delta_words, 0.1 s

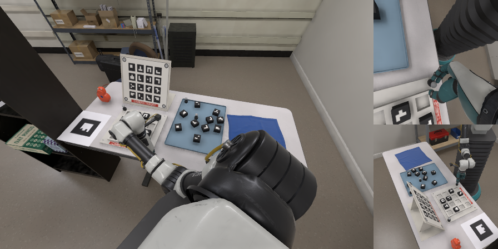R -202 679 389, -25 88 40, 46 47 -75, 25, tips 15 26 125, 24 66 125, 6 67 125, -10 40 66, -21 39 60. Base. Head -50 51. Camera 732, 0 78 62, 100 0 0

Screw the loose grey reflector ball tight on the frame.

R left 1 down 1 ccw 9 close 1t500500500i500501500m500500500r500500500l500500500 B500500500
